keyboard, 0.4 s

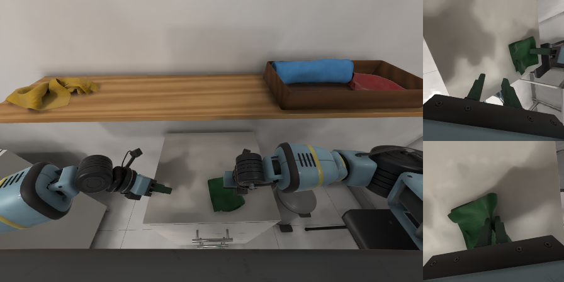R 91 531 231, -4 98 21, 100 4 0, 9. L -165 483 201, 58 80 14, 76 -48 -43, 37. Base. Head 0 49. Camera 1323, 0 75 66, 100 0 0

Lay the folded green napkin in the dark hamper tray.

R> a16 r36 s3 l1 x2
